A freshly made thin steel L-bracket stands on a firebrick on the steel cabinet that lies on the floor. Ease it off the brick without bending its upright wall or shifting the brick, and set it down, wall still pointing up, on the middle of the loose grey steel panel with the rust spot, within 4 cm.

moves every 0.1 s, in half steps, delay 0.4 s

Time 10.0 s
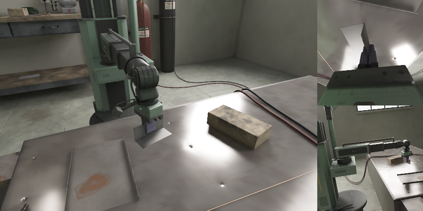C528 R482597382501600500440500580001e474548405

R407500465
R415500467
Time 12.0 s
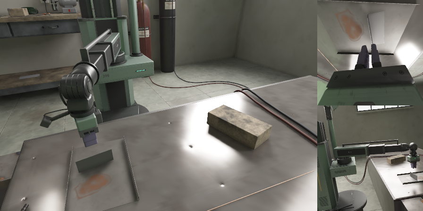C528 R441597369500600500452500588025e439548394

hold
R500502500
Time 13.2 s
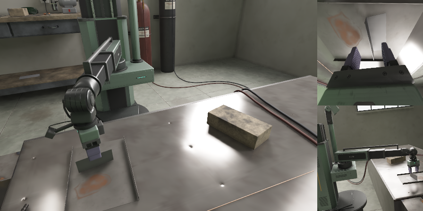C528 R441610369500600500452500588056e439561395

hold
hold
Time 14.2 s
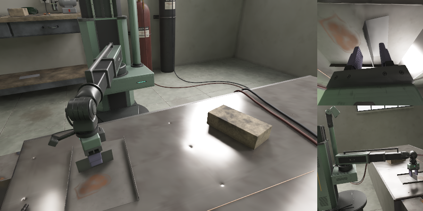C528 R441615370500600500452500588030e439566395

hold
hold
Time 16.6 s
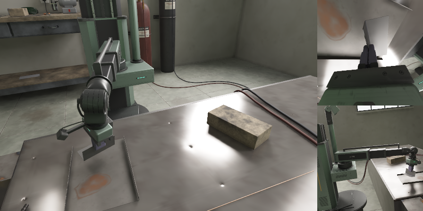C528 R445606377480596519430473566001e451559392

R500482496513474521500
R501480491513474521500
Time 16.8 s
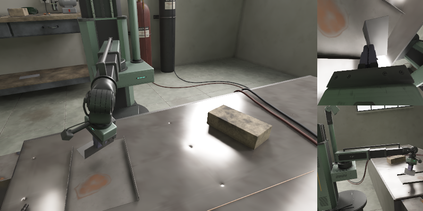C528 R445604378471593522426464557001e454559391

R499476486510474522500
R501474482509474524500
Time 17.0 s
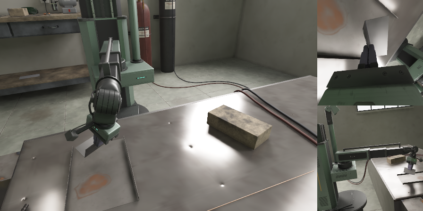C528 R445602378461589524424455547001e459559391

R503474479508474523500
R503472474507474525500
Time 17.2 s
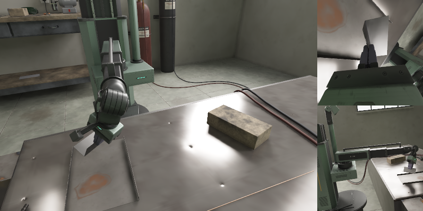C528 R445600377452584524424446537001e463559390

R505470471505474524500
R507472472504476521500
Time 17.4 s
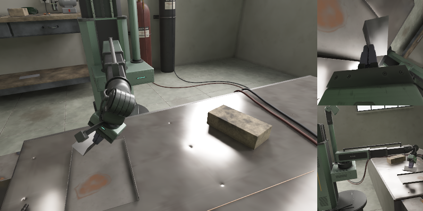C528 R445597375442579521426438527001e467559389

R508474474502480520500
R505480480501486514500
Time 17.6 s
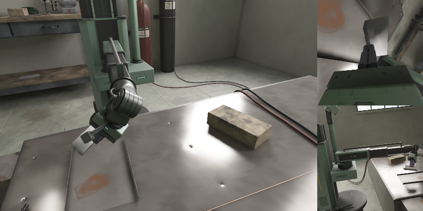C528 R445594372433573517430431518001e471559388

R504488486501490510500
R502494492
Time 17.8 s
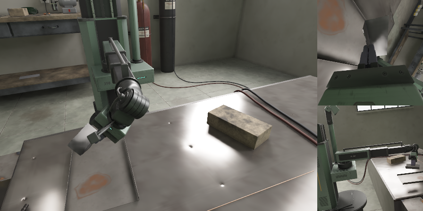C528 R446592369426567511434425510001e475559387

R501498498
hold
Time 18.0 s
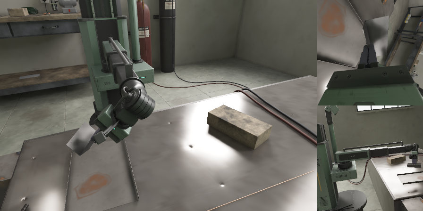C528 R447589366422562507438422506001e477559386

hold
hold
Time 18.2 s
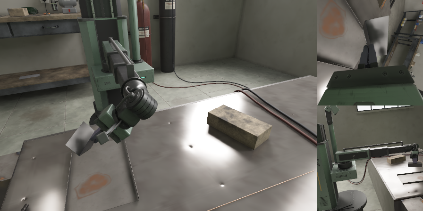C528 R447589365421560506440420504001e478559386

R500508500e502508501
R500520500e502520501
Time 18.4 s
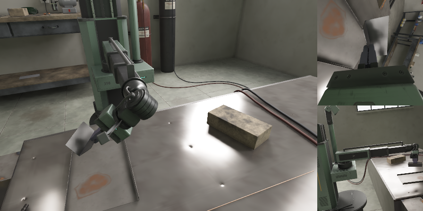C528 R447589365420560506440420504001e478559386

R500534500e500534500
R500548500e499540502
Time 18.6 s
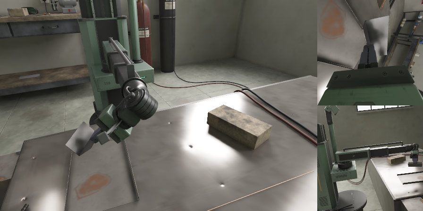C528 R447589365421560506440420504001e478559386

R500558500e496544502
R500554500e497544501
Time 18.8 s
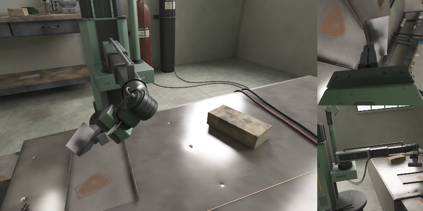C528 R447591365421560506440420504001e478561386

R500550500e499542502
R502550501e500542500
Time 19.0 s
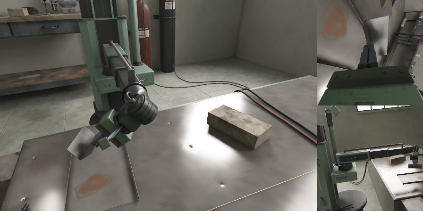C528 R447596365421561506439421504001e478566386

R502548501e502542501
R500548500e500542500
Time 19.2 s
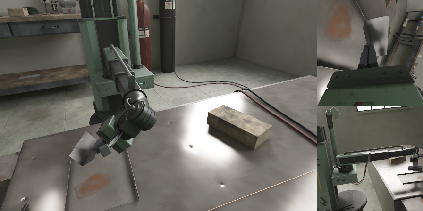C528 R447601365422562506438422505001e477571386

R500550500e500542500
R500546500e500542500
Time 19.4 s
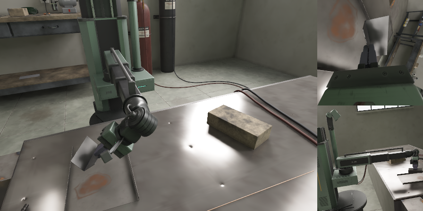C528 R447606365422562506438422505001e477576386

R500534500e504540500
R500518500e503522499
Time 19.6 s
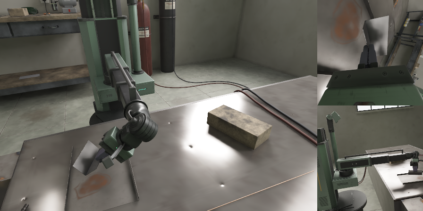C528 R447611365422562506438421504001e477581386

hold
hold
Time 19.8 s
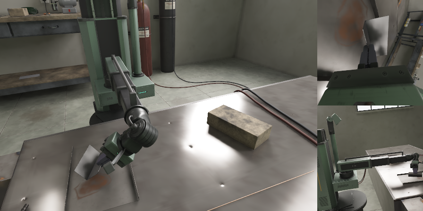C528 R447616365421562506439421504001e477586386

R500500500500500500512
hold
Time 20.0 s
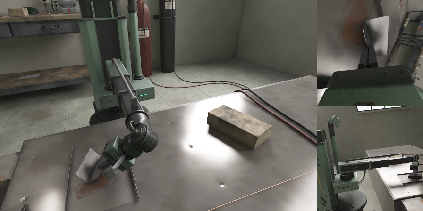C528 R447618365420560506440420504001e478589386

hold
hold
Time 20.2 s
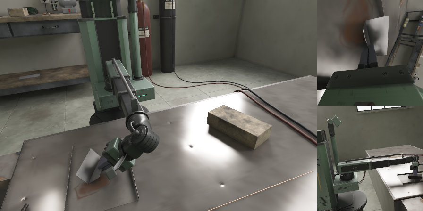C528 R447618365420560506440420504001e478589386

hold
hold
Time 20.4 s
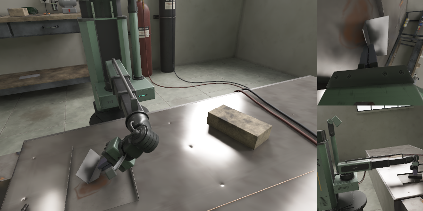C528 R447618365421560506440420504001e478589386

hold
hold
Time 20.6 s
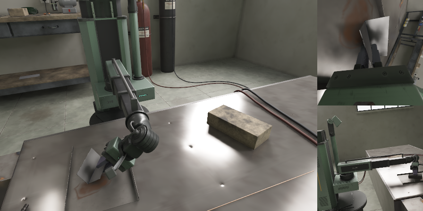C528 R447618365420560506440420504013e478589386

R505500499
R513500498
